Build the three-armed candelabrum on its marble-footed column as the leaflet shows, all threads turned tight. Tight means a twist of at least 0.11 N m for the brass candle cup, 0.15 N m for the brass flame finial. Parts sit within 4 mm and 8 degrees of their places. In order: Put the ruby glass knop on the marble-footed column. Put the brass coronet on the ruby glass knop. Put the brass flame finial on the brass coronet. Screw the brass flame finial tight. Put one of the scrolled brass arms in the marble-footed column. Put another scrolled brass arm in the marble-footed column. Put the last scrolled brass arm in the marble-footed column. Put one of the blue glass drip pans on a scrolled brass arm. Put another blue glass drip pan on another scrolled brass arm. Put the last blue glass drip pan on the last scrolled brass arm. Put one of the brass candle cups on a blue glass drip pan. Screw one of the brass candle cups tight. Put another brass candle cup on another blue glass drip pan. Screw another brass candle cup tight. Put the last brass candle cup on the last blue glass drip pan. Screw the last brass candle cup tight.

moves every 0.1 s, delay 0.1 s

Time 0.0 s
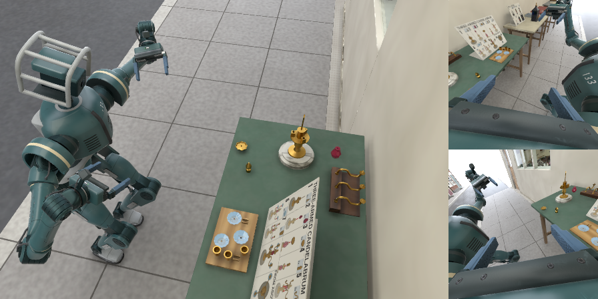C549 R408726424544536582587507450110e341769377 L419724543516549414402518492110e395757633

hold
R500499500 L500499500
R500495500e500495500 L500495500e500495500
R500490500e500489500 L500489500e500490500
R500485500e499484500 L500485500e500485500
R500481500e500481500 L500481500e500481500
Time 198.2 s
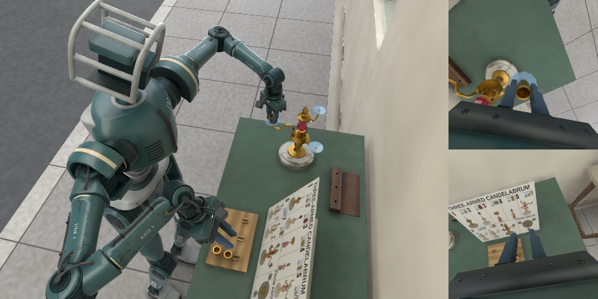C549 R501720361557581485475500403025e415691319 L542760518505600499445503583027e486699571

L499500499501522500500
L500500499500521499500
L500500499500514499500
hold
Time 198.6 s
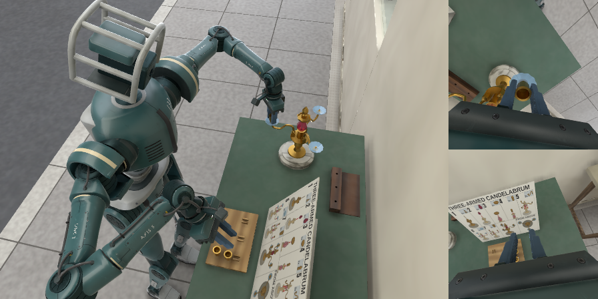C549 R501720361557581485475500403025e415691319 L541760518505600499471502596028e486698571

L501500499
hold
L501500499499500500517
hold
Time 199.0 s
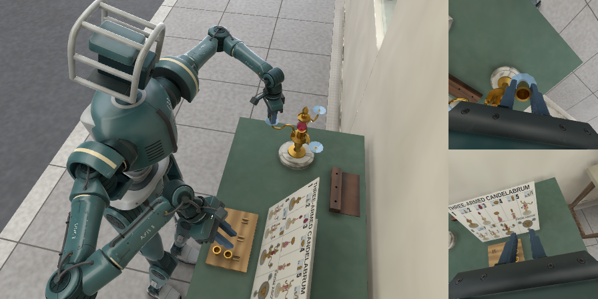C549 R500720361557581485475500403025e415691319 L541760518505600499473502596027e486699571

hold
hold
L500498501
L499486501
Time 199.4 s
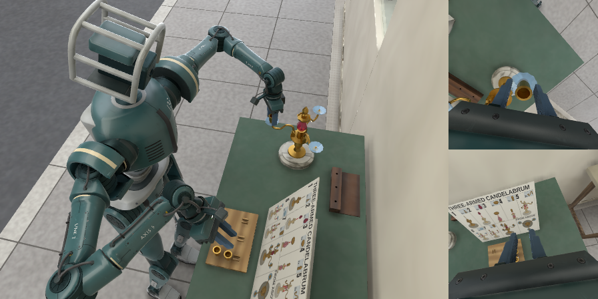C549 R501720361557581485475500403025e415691319 L542759518505600498473503596044e486698571

L498475498500499500500
L492481483500493500500
L486494468500486500500
L483505459500482500500
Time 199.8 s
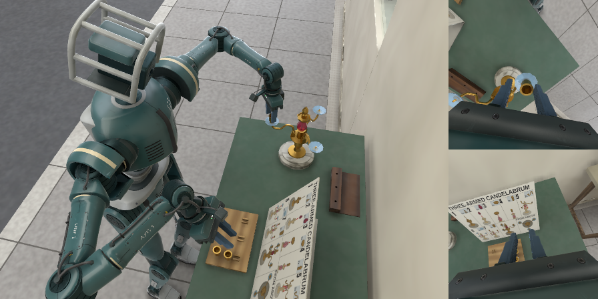C549 R500720361557581485475500403025e415691319 L538752511505600499463503593044e489702570

L481513456499481501500
L480515455499480501500
L479515454499480501500
L479515454499480501500
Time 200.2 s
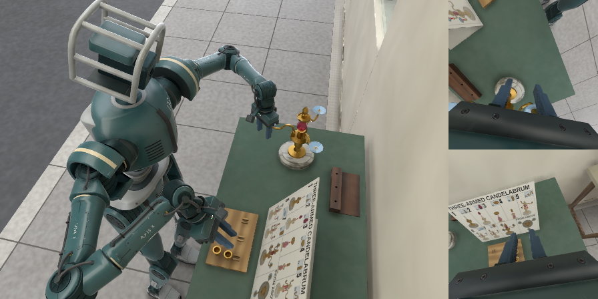C549 R501720361557581485475500403025e415691319 L530758491504600500437503578044e499719559

L480516454499480501500e521525466
L480515454499480500500e523512466
L480515454499481500500e523508464
L480515454499481501500e521509461
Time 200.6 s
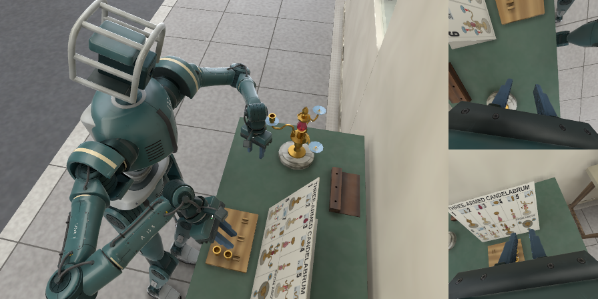C549 R501720361557581485475500403025e415691319 L522764473504600500419503559044e506726547

L480515454499480501500e520506459
L479514455499480501500e516507457
L479514455499480501500e513508456
L479515455499480501500e509509454
